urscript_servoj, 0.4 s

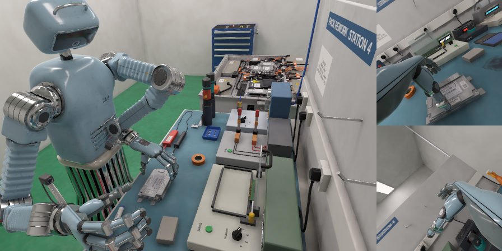R joints -14 25 27 126 78 -13 44, 452 -364 342, 66 74 14, 68 -67 31, 108, tips 16 23 126, 25 155 127, 7 155 127, -11 156 122, -28 156 103. L joints 100 4 -131 140 -156 105 -3, 307 -17 67, 7 -18 -98, -100 4 -8, 108, tips 16 -23 126, 25 -155 127, 7 -155 127, -11 -156 122, -28 -156 103. Torso joints 466. Camera 668 -607 681, -30 81 -51, 95 31 -7
servoj([-0.2414, 0.4369, 0.4774, 2.2054, 1.3550, -0.2186, 0.7705]) # right
rq_move(0) # right
set_thumb([0.016, 0.023, 0.126]) # right
set_index([0.025, 0.155, 0.127]) # right
set_middle([0.007, 0.155, 0.127]) # right
set_ring([-0.011, 0.156, 0.122]) # right
set_little([-0.028, 0.156, 0.103]) # right
servoj([1.7388, 0.0666, -2.2839, 2.4482, -2.7306, 1.8412, -0.0531]) # left
rq_move(0) # left
set_thumb([0.016, -0.023, 0.126]) # left
set_index([0.025, -0.155, 0.127]) # left
set_middle([0.007, -0.155, 0.127]) # left
set_ring([-0.011, -0.156, 0.122]) # left
set_little([-0.028, -0.156, 0.103]) # left
set_torso([0.466])

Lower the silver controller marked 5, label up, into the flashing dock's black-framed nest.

servoj([-0.2418, 0.4375, 0.4772, 2.2049, 1.3560, -0.2177, 0.7700]) # right
servoj([1.7186, 0.0507, -2.2945, 2.4267, -2.7361, 1.8422, -0.0500]) # left
